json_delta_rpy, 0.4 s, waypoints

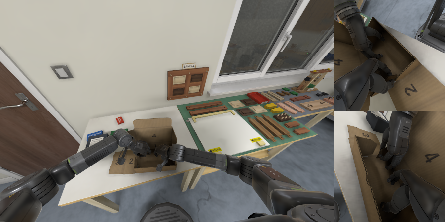R 392 -29 17, 0 0 -100, 81 59 0, 61, tips 15 8 124, 23 84 125, 6 84 125, -10 40 66, -22 39 60. L 431 109 32, 20 26 -94, 9 95 29, 23, tips 17 -42 122, 21 -56 121, 5 -103 125, -12 -106 122, -27 -103 103. Base. Camera 69 -13 708, 73 -11 -67, -15 -99 0

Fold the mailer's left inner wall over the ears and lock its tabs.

{"right": {"position": {"x": -2.6, "y": -3.6, "z": -14.0}, "rotation": {"roll": -0.3, "pitch": 0.5, "yaw": 0.1}, "grip": 0.64, "thumb": {"thumb_x": 1.0, "thumb_y": 1.0, "thumb_z": 1.0}, "index": {"index_x": 0.1, "index_y": 2.0, "index_z": 1.0}, "middle": {"middle_x": 1.0, "middle_y": 3.0, "middle_z": 1.0}, "ring": {"ring_x": -0.1, "ring_y": 0.0, "ring_z": 0.0}, "little": {"little_x": 0.3, "little_y": 0.0, "little_z": 0.1}}, "left": {"position": {"x": -1.4, "y": 4.3, "z": -4.0}, "rotation": {"roll": 2.3, "pitch": 1.1, "yaw": -0.4}, "grip": 0.00, "thumb": {"thumb_x": 0.5, "thumb_y": -2.5, "thumb_z": -4.1}, "index": {"index_x": -2.6, "index_y": 4.5, "index_z": -3.0}, "middle": {"middle_x": 1.4, "middle_y": 59.9, "middle_z": -51.2}, "ring": {"ring_x": 1.8, "ring_y": 66.1, "ring_z": -56.0}, "little": {"little_x": 7.4, "little_y": 66.1, "little_z": -37.9}}, "base": {"forward": 0.0, "left": 0.2, "turn_left": 0.0}}
